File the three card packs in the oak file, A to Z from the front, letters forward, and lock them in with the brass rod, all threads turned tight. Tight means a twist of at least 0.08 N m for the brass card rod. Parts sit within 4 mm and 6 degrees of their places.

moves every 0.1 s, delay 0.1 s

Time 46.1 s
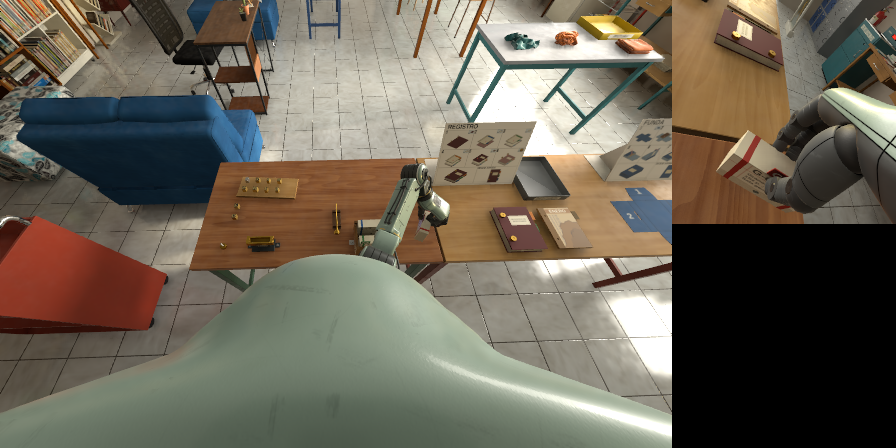C561 R593699366500600500592500461030t519531648i531580650m508581650r487552567e525647297

hold
hold
R500498499
Rt502522493i499488496
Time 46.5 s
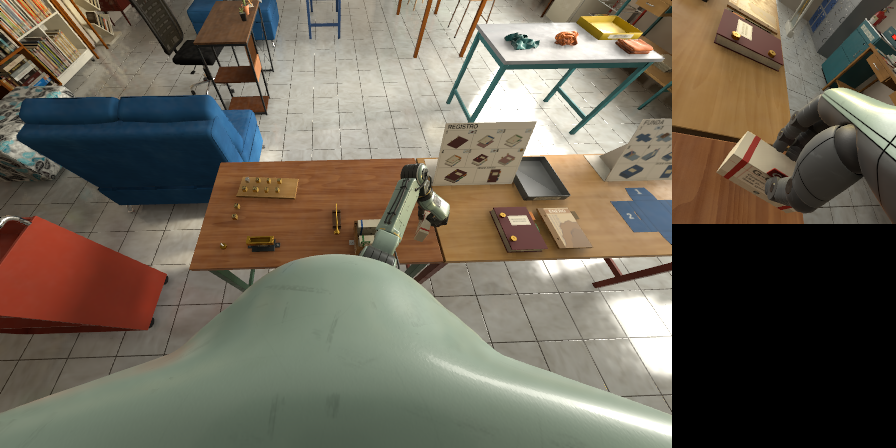C561 R593699366500600500592500461030t519531649i530580650m508581650r487552567e525647297

Rt502521494m499490496
Ri499489497
R493496499500495500500t503523493i499488497m499489496
R482489497500486500500t503525493i498487497m500488496
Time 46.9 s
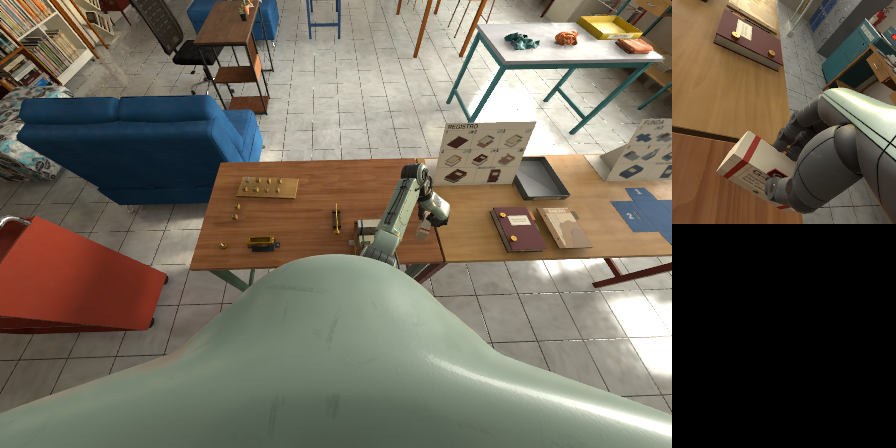C561 R593698366500600500592500461030t519531648i531580650m508581650r487552567e525648295

R474484494500478500500t503525492i498486496
R472481493500473500500
R472480493500471501500t502524493
R474480495500470501500i498487496
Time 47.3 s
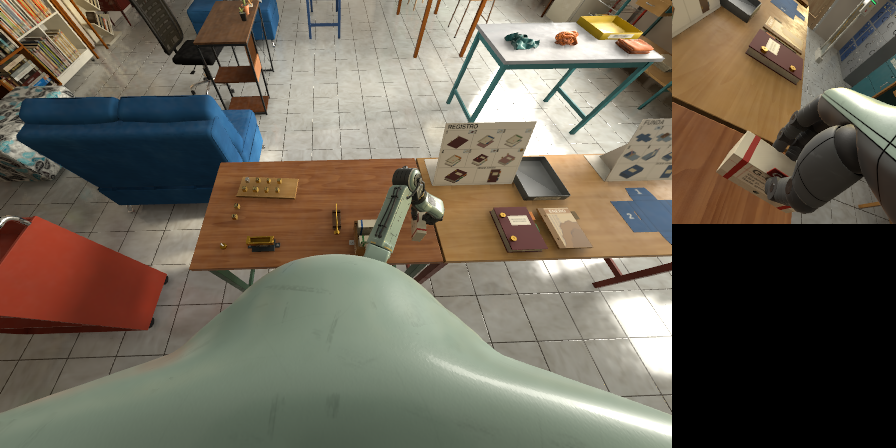C561 R584692364500600500600500490030t519531648i531580650m508581650r487552567e519655286

R476482496500469500500
R477483495500469500500
R477483495500469501500
R477483495500469501500
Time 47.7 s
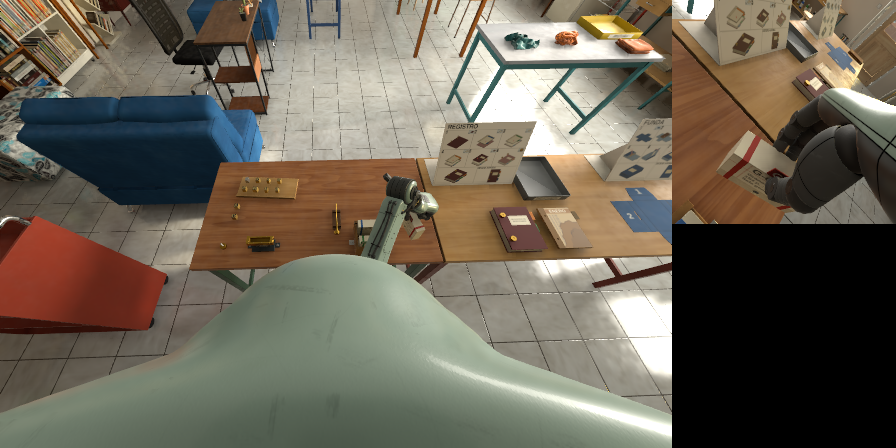C561 R572684361500600500593500536030t519531648i530580650m508581650r487552567e513660273

R478485496500470501500
R477487496500470501500
R477489496500469502500
R476491495500469502500
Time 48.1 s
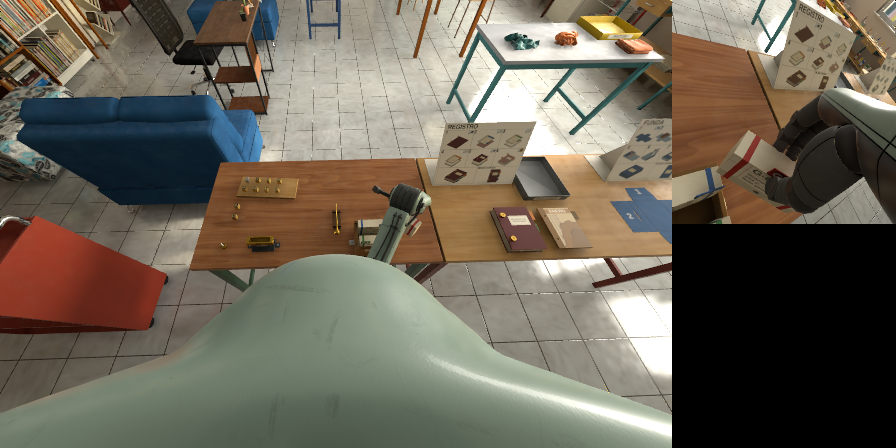C561 R561677359500600499562500578030t519531648i530580650m508581650r487552567e511662266

R475493495501469501500
R473497494500469501500
R471502494500471502500
R470509495500475502500
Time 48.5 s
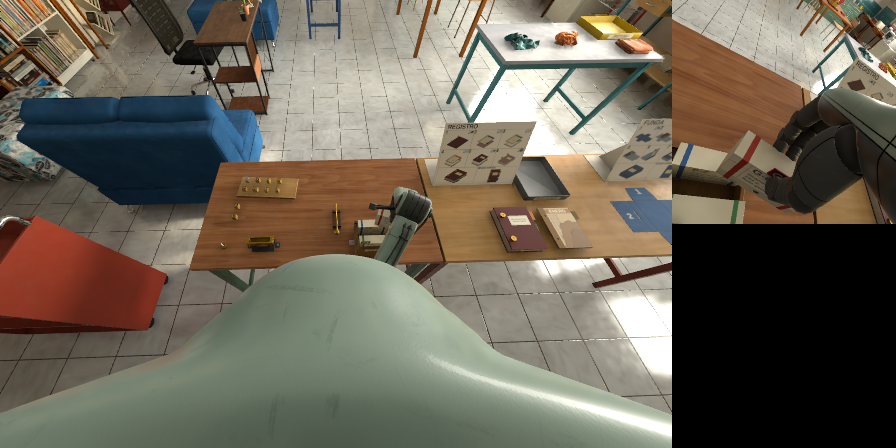C561 R549675356500600500519500598030t519531648i530580650m508581650r487552567e511663262

R473513495500482501500
R485509497500491501500
R496502499
hold
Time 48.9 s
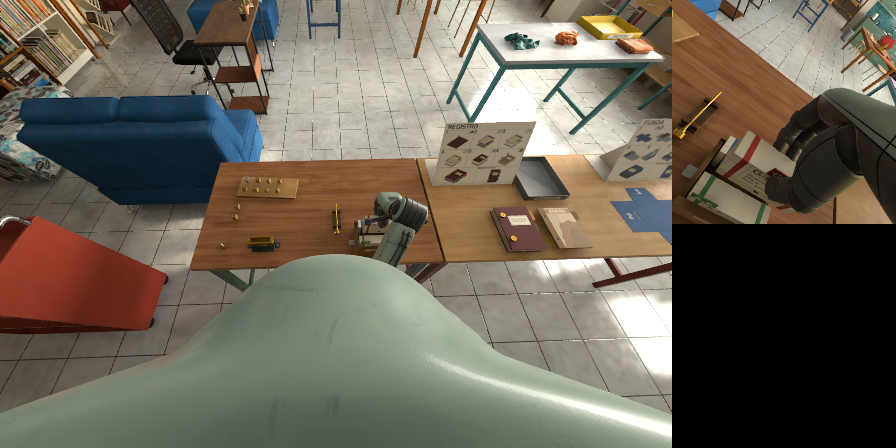C561 R541679354500600500497500600030t519531648i530580650m508581650r487552567e509664259

hold
hold
R497504499500500506500
R494509499500499512500
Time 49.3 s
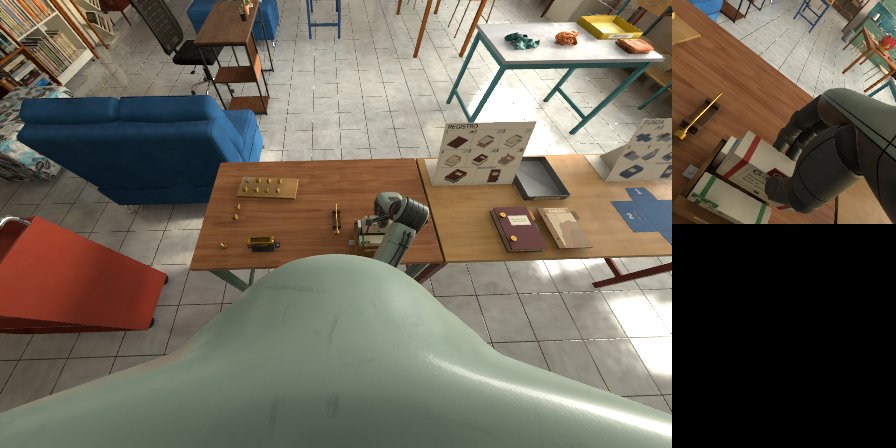C561 R540679354498600500497500600030t519531648i530580650m508581650r487552567e509664259

R497509502500499509500
R500506505500500504500
R500504505
R499503503
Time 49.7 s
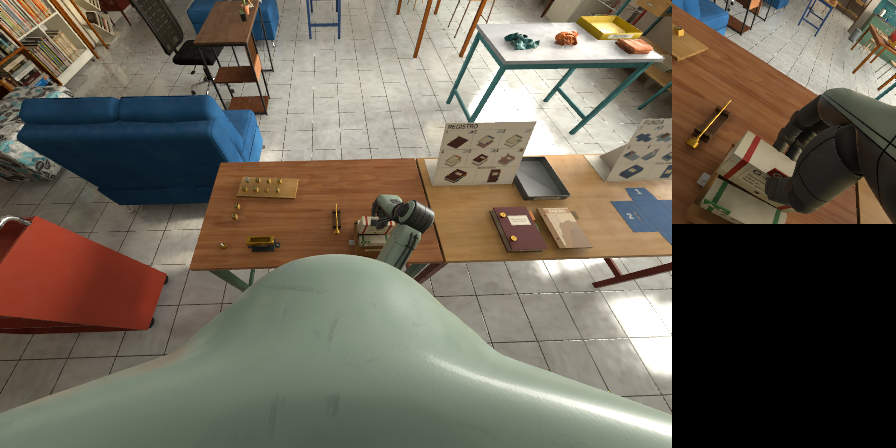C561 R539683355487599499497500600030t519531648i530580650m508581650r487552567e510663260

R499504501
R500507500
R500510499
R500511498
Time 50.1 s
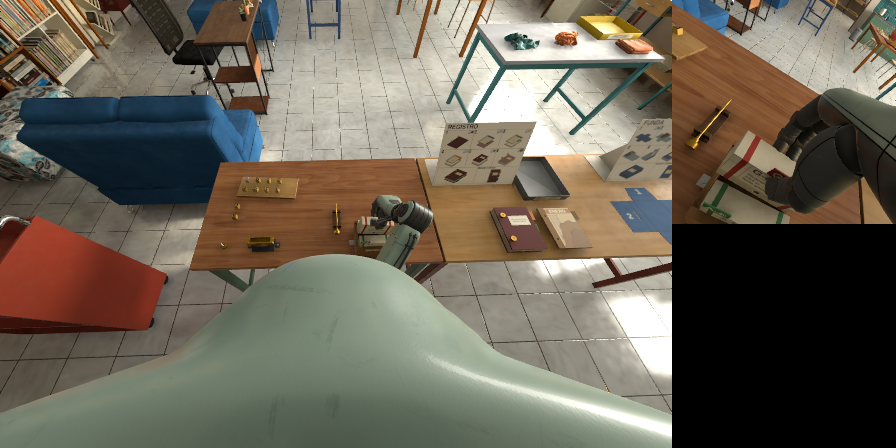C561 R539686356487599499497500600030t519531648i530580650m508581650r487552567e510664260

R499512499500500499500
R499512499500500497500
R500512499
R501511499
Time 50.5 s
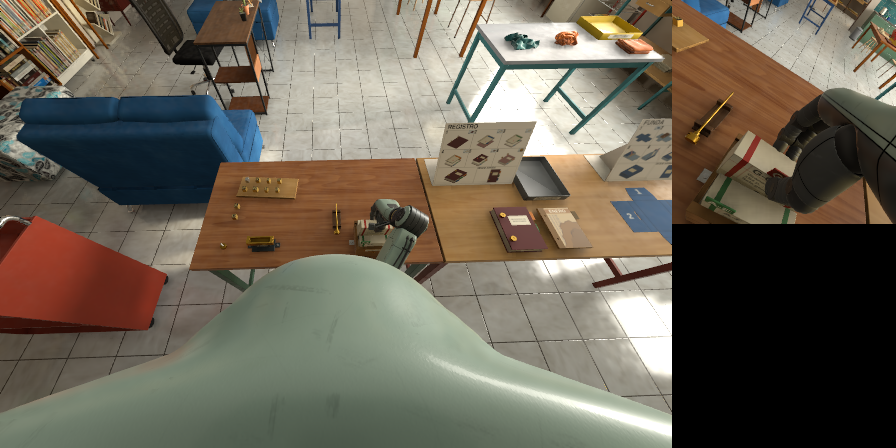C561 R538692356489599499496500600030t519531648i530580650m508581650r487552567e508664257

R504510500
R505508500
R502507500
R499509500500500498500
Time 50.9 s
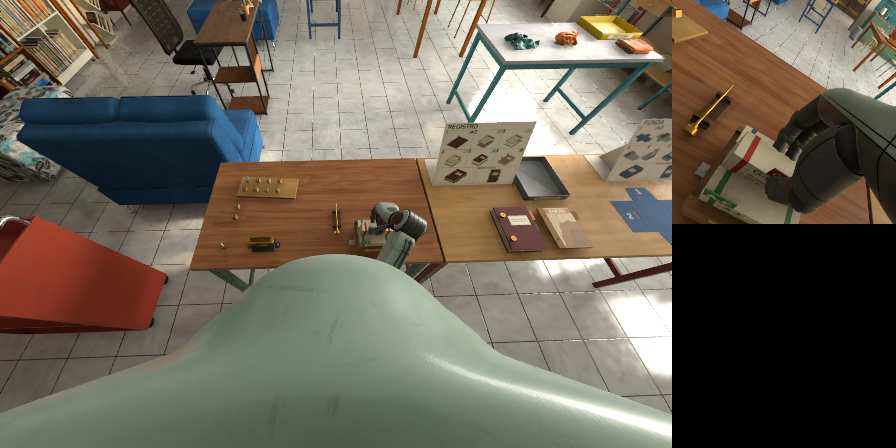C561 R540696356489599499497500600030t519531648i530580650m508581650r487552567e507664256

R494510500500500494500
R490510499501500491500
R492508499501500492500
R496506499500500496500
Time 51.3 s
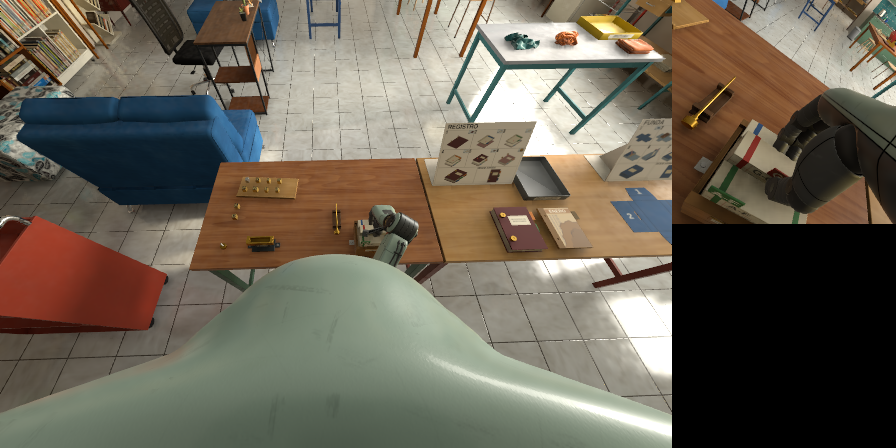C561 R538701356497600500497500600030t519531648i530580650m508581650r487552567e505665253

R499503500
hold
hold
Rt502512497i500494499m499494498
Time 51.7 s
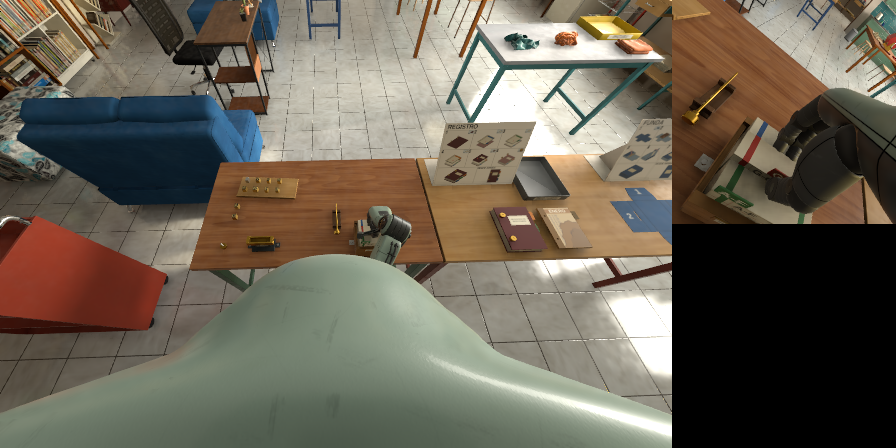C561 R537702356500600500497500600030t519531648i530580650m508580650r487552567e504665252

Rt500501500i500500501m500499500
R500501500t500499500i500501500m500501500
hold
R500501500i500501500m500501500
Rt500500499i500502500m500501500
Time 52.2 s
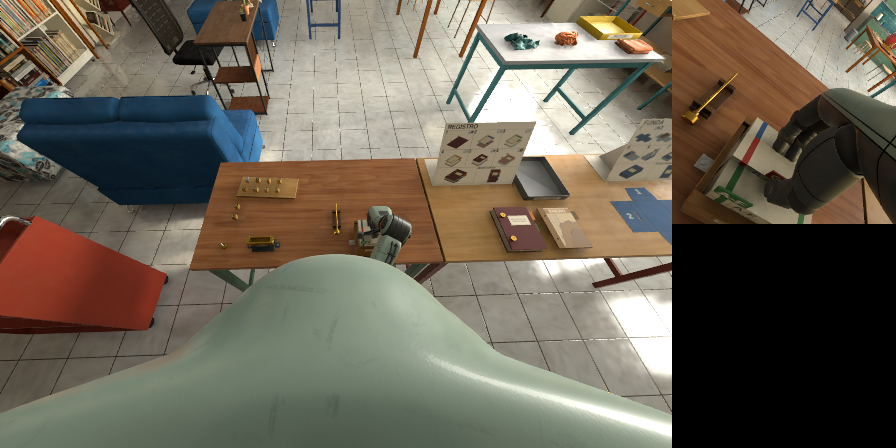C561 R537702356500600500497500600033t519529649i531581650m508582650r487552567e504665252

R500500500t500496500i500506500m500505500r500500501
R500499500t500491500i500511500m500509500r500498505
R500495500i500512500m500509500r500498506
R500491500t500496501i500506500m500505500r500499506
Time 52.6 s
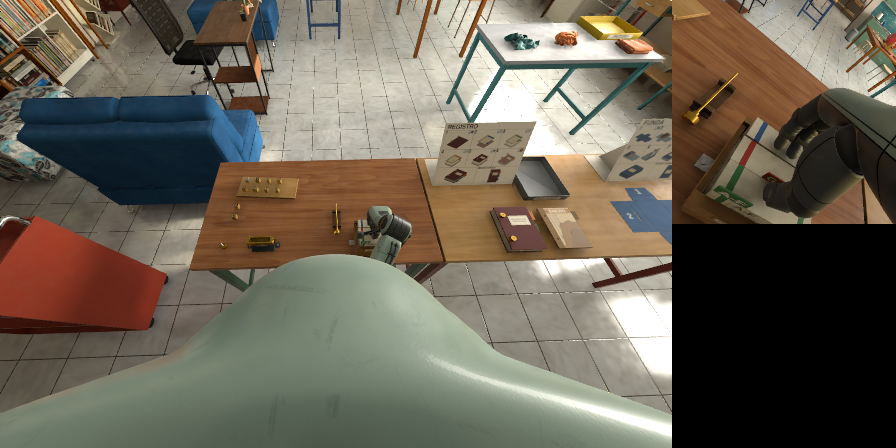C561 R537701356500600500497500600050t519522648i531591650m508590650r487550571e504665252

R500485500t500499500i500500499m500501500r500499506
R500479500i500497500r500499506
R500469500i500498500r500499504
R500463500r500499502
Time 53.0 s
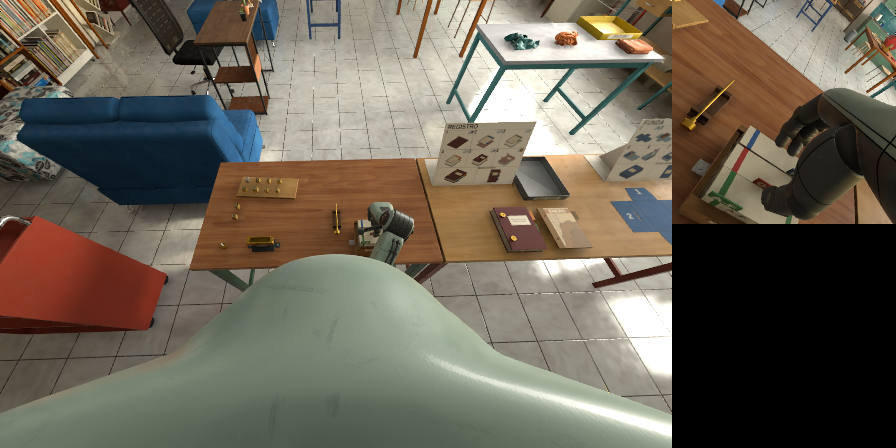C561 R537691356500600500497500600051t519521649i531591650m508591650r487549579e505665254

R500475500
R500492500
hold
hold
B498500502
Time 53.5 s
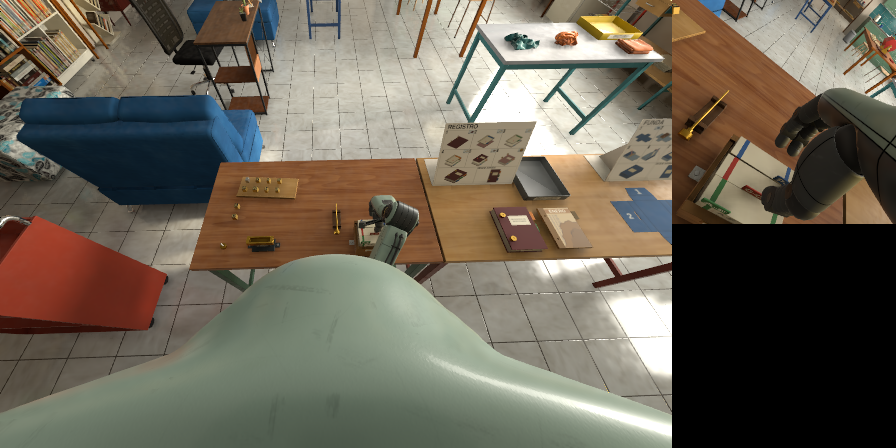C561 R537685355500600500497500600051t519521648i531591650m508591650r487548579e506664257

B492500507
B483500515
B474499523
R499498497 B466499531
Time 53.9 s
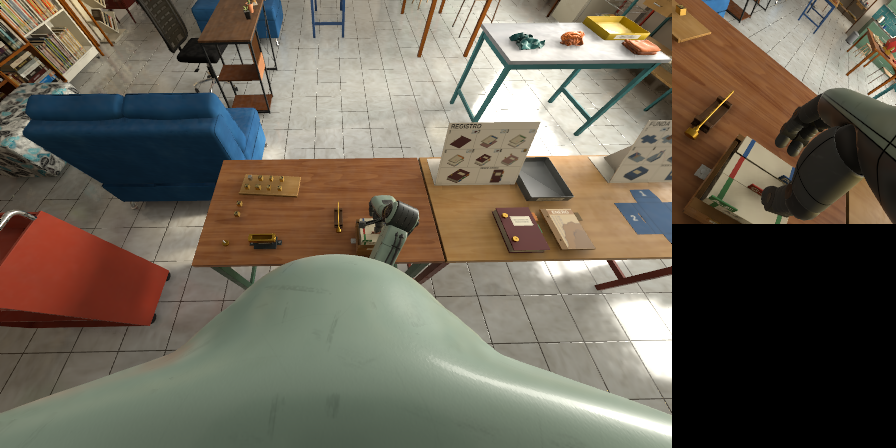C561 R537685355500600499497501600051t519521648i531591650m508591650r487548579e506664254

B458499536
B452498542
B448498547
B444497549
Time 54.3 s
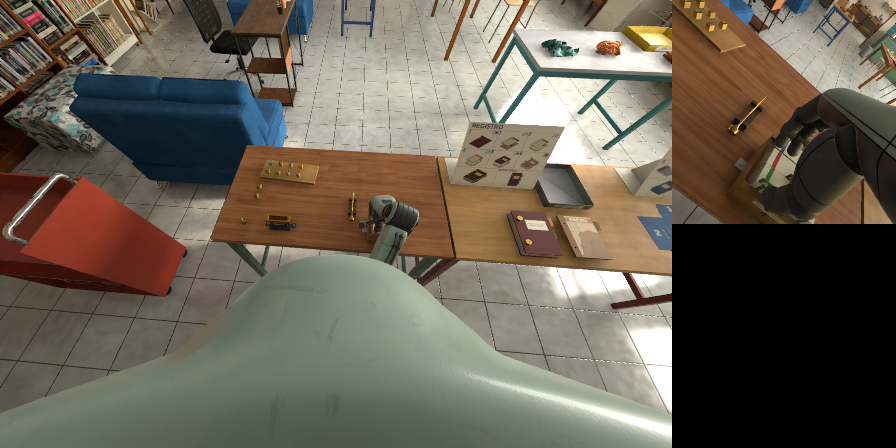C561 R537685355500600500497501600051t519521648i531591650m508591650r487548579e507664257

B440497552
B439497552
R500499499 B440497551
B442497551
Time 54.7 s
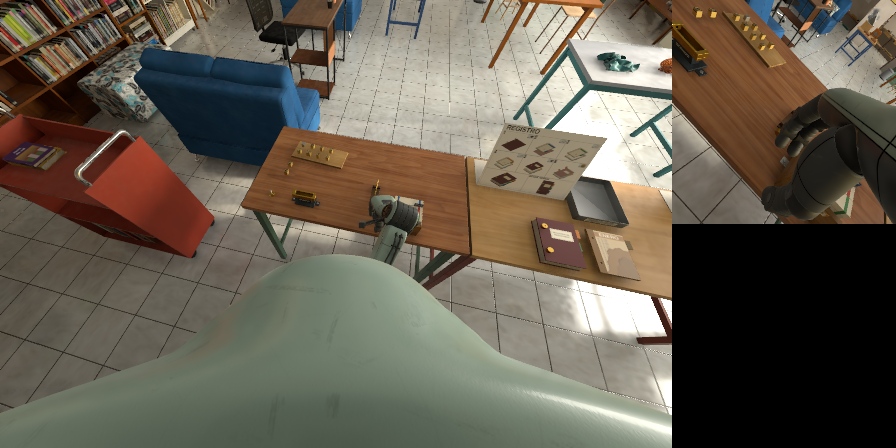C561 R537685356500600500497500600051t519521648i531591650m508591650r487548579e507664257

B445497548
B450498544
B456498538
B462498533
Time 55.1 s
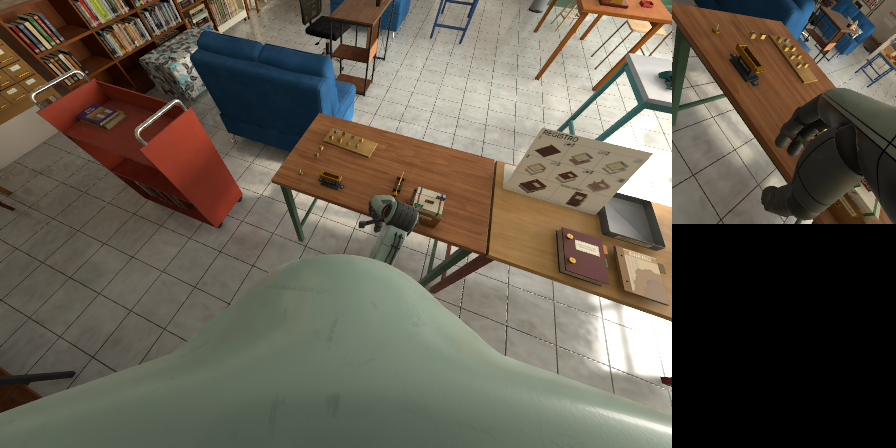C561 R537685356501600500497500600051t519521648i531591650m508591650r487548579e507664257

B469499526
B477499518
R501501501 B486499512
hold
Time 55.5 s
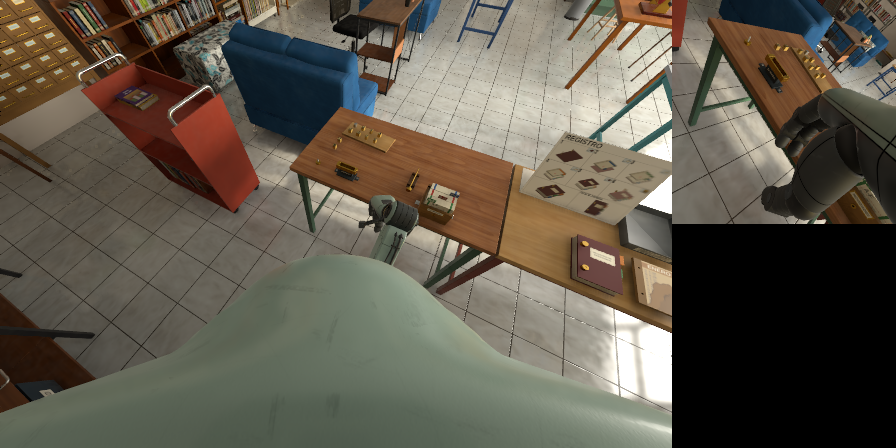C561 R537685356500600500497500600051t519521648i531591650m508591650r487548579e506664257

R501501502
hold
hold
hold
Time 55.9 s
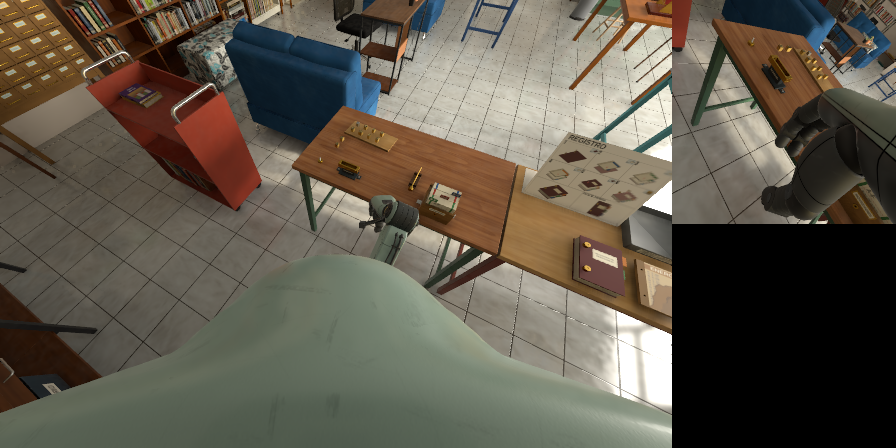C561 R537685355500600500497500600051t519521648i531591650m508591650r487548579e506664256

hold
hold
hold
hold
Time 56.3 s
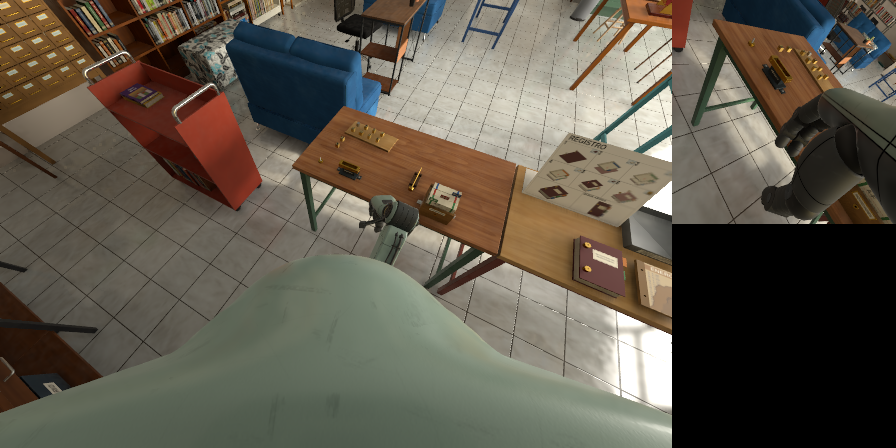C561 R537685356500600500497500600051t519521648i531591650m508591650r487548579e506664257

Rt500496501i499506501m499493497
Rt500485502i495516502m498475482
Rt500475501i492527500m499467464
Rt501474498i493523498m501472449
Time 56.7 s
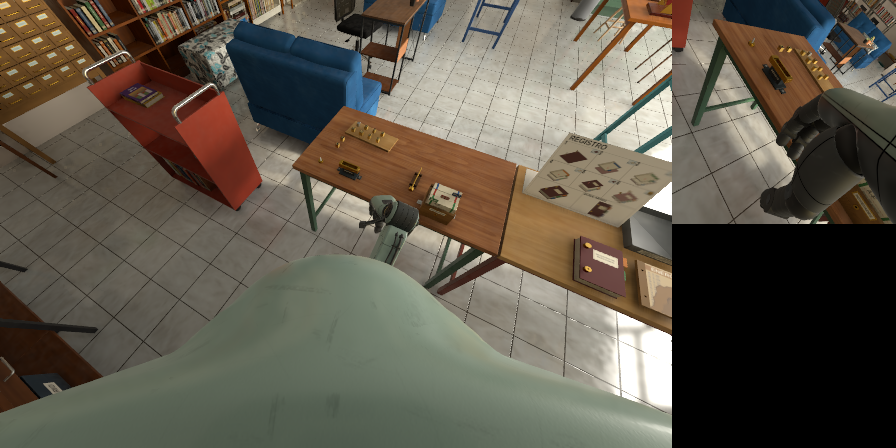C561 R537685356500600500497500600055t519515650i529599651m507580644r487548579e506664257

Rt501482497i494516497m502487465
Rm501499482
Rm500500493
hold
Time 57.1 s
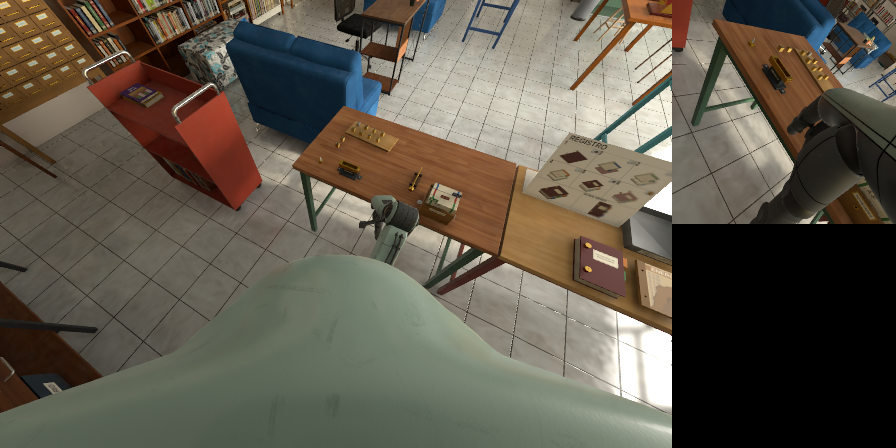C561 R537685355500600500497500600082t520487648i520624649m508553593r487548579e506664257

R503498503501502501500t500502500i500493501
R513492515505510503500t500505501i500490501m500500499
R523485526508518505500t500508501i500489501
R527480531511524506500t500509500i500490500
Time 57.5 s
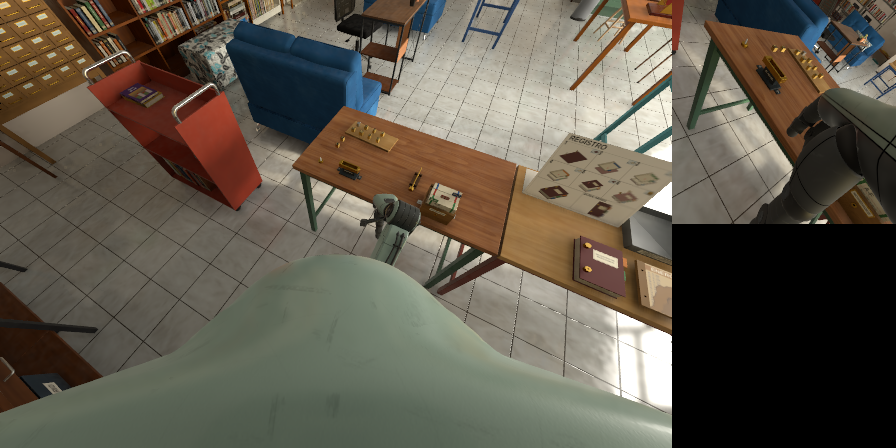C561 R541682360497600505507496600074t520491648i520616650m508553590r487548579e509664260

R527477531513527507500t500510500i500490500
R525476529514528507500t499510500i499490500
R524476527514529507500t499510500i499490500
R522476526514529507500t500511500i500494500
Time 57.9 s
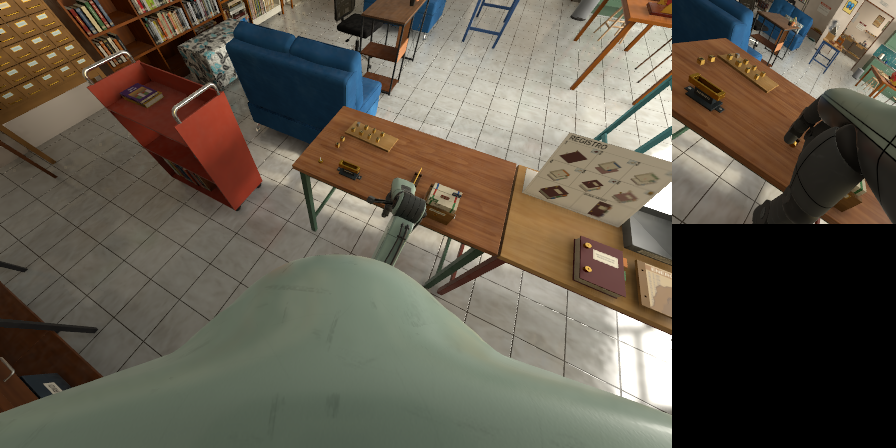C561 R552672374492596525547482586055t519504649i519603650m508553590r487548579e511663265

R521477525513528507500t500511500i500495500
R520478524513527507500t501504500i501494500m500500499
R519478523513527506500t501513499i502483498m500500496r500501497
R518478524513527506500t500501500i500500501m500499500r500500501
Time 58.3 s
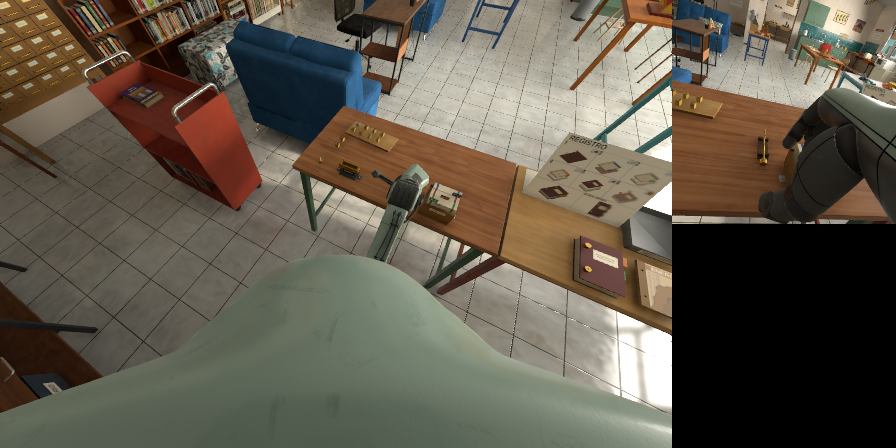C561 R561663384495590543577476559041t520514649i520596650m508553590r487548579e511661270

R517479524513527507500t499500500i499505500m500500501r500500501
R518480524512527507500m500500502
R519480526512527506500t500499500i500503500
R520480528513528506500
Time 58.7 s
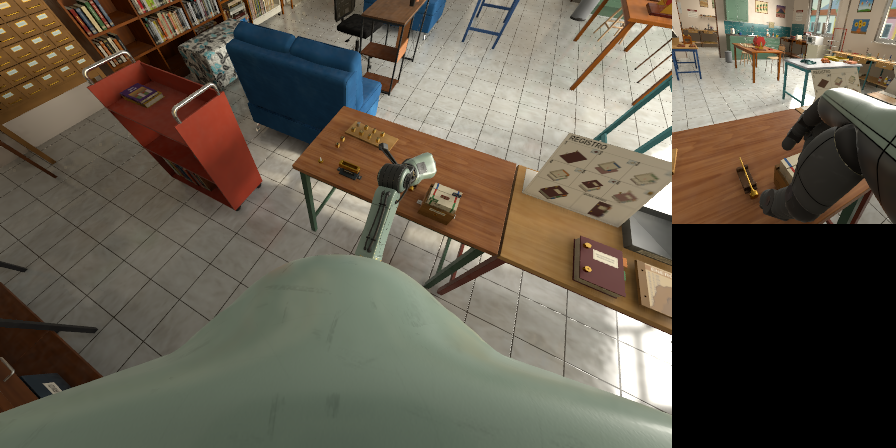C561 R571653397508579561597479514038t519517648i519595650m508552589r487548580e513656285

R521481529513528507500
R522482531512527507500
R522484533511526507500
R523488532510522506500
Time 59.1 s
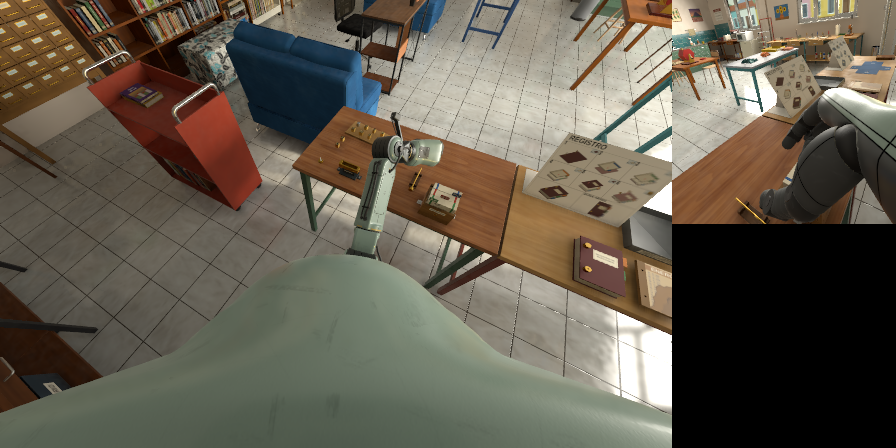C561 R580645409525569568596490475038t519517648i520596650m508552589r487548580e515648300

R522492530507516504500
R514496518504509502500
R505498506
hold
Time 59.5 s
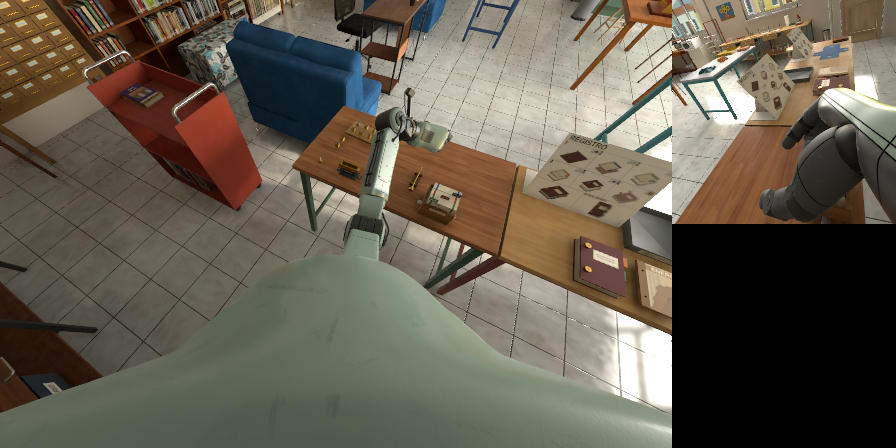C561 R589641421537564567588500452038t519517648i520596650m508552589r487548580e518634315

hold
hold
R500502500
R500506500e500505500
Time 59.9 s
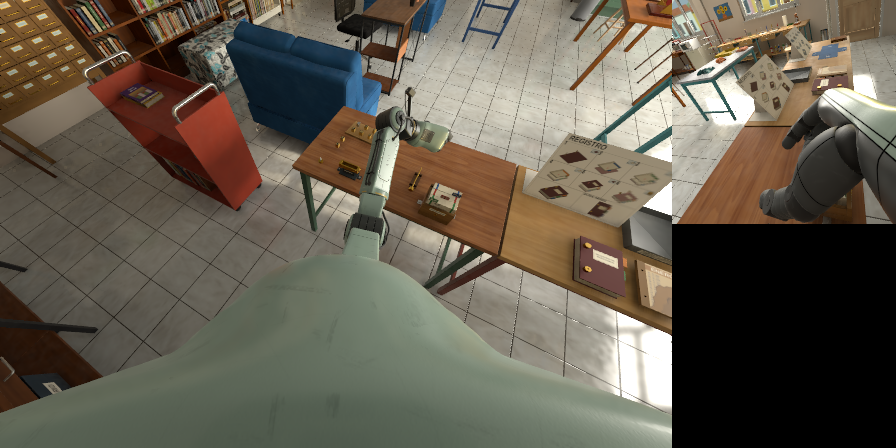C561 R589641421537564567587500451038t519517648i520596650m508552589r487548580e519634316

R500510500e500510501
R499513500e500515501
R500516500e500517501
R500520500e500519500
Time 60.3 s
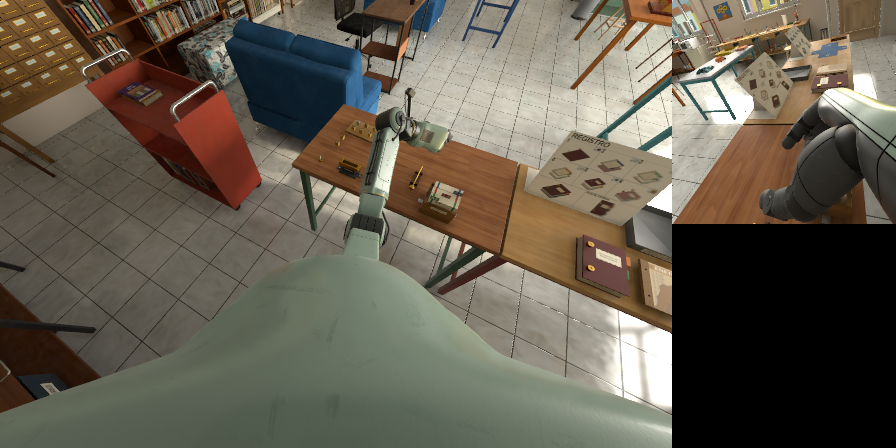C561 R589641421537564567587500451038t519517648i520596650m508552589r487548580e519635316

R500524500e500520499
R500525500e500521499
R500522500e500521500
R500520500e500521500
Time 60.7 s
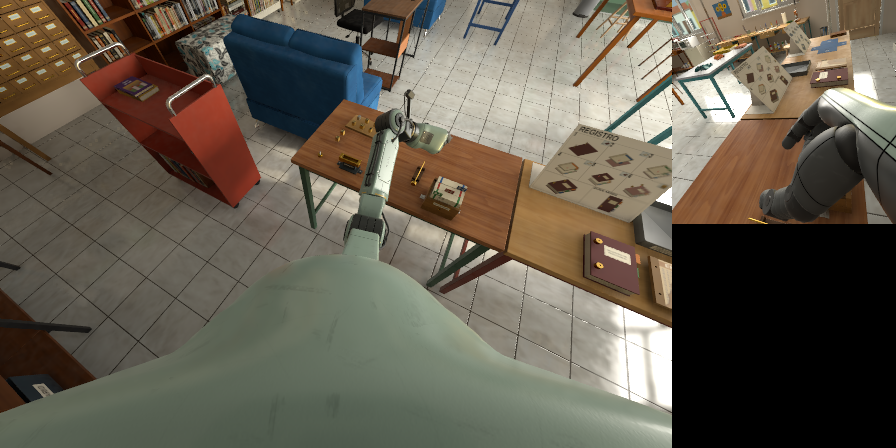C561 R589643421537564567587500451038t519517648i520596650m508552589r487548580e518636315

R500519500e500520500
R500520500e500520500
R500521500e500520500
R500520500e500520500
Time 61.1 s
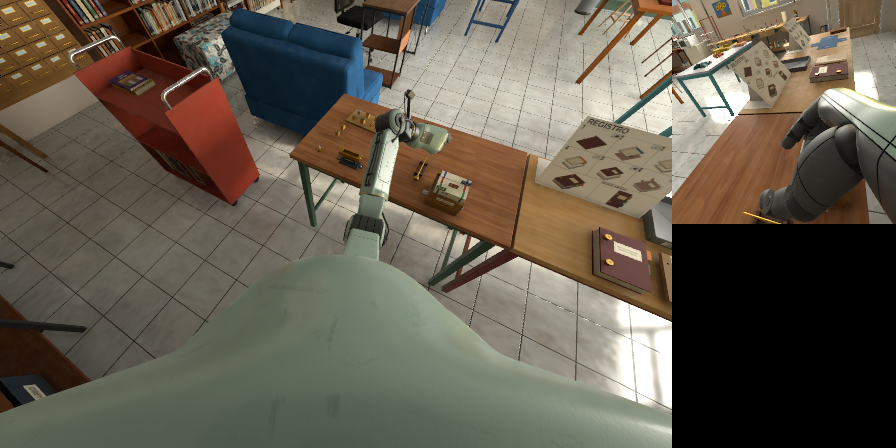C561 R589643421537564567587500451038t519517648i520596650m508552589r487548580e518635315

R499518500e500520500
R499519500e500520500
R500520500e500520500
R500521500e500520500
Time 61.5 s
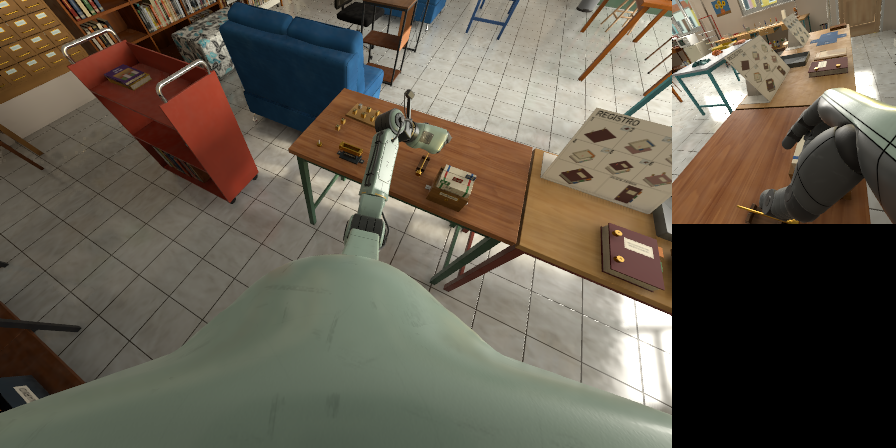C561 R589643421537564567587500452038t519517648i520596650m508552589r487548580e518635315

R500520500e500520500
R500519500e500520500
R500520500e500520500
R500520500e500520500
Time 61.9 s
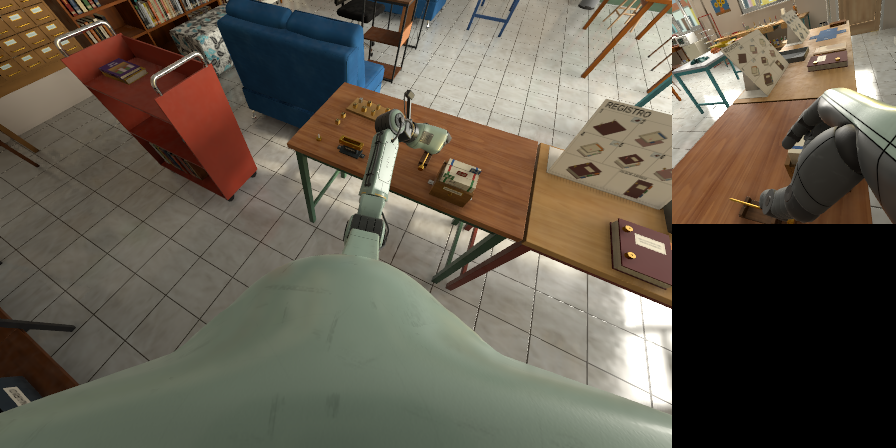C561 R589643421537564567587500452038t519517648i520596650m508552589r487548580e518636315

R500519500e500520500
R500519500e500520500
R500520500e500520500
R500521499e500520500
